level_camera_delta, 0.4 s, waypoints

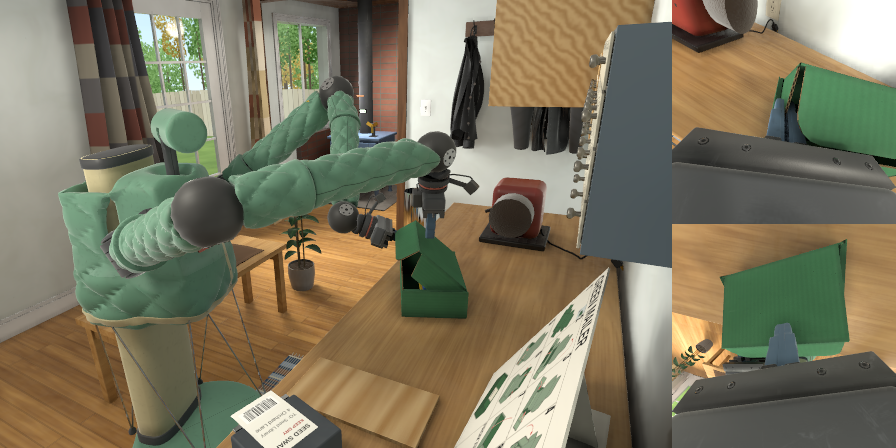R 213 389 993, 2 98 21, -12 21 -97, 0. L 200 469 1125, 93 35 -11, -11 -1 -99, 2. Base. Camera 570, -1 34 94, 100 4 0

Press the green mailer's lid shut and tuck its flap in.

R501514512500500499500 L500500500500500501520 B500500500
